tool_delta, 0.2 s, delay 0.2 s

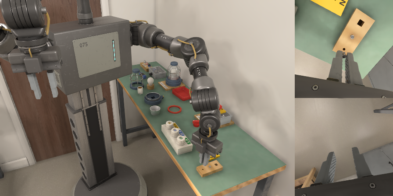R -278 286 530, 0 100 0, 98 0 19, 32. L 214 671 647, 0 100 -1, 63 -1 -78, 8. Base. Camera 1585, -1 50 87, 100 2 0

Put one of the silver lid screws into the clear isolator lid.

R501500500500500500500 L531443435501501455492
